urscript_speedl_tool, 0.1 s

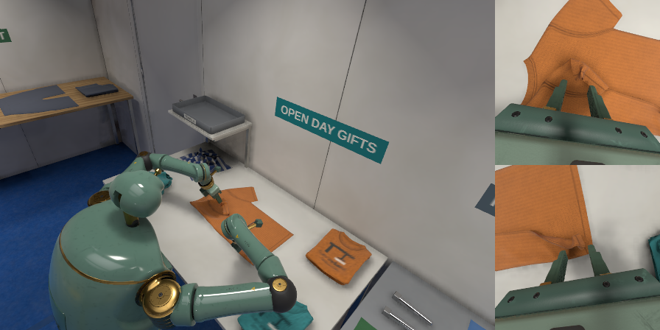R 57 931 758, 30 91 27, 68 0 -74, 40. L -100 923 1056, 31 91 26, 65 0 -76, 40. Base. Camera 997, 3 56 83, 100 -5 0

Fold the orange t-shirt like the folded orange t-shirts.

speedl(in_tool([0.000, 0.000, 0.000, 0.00, 0.00, 0.00]), a=5) # right
rq_move(162) # right
speedl(in_tool([0.007, 0.011, 0.008, -0.05, 0.01, -0.02]), a=5) # left
rq_move(163) # left
set_base([0.000, 0.000, 0.00])
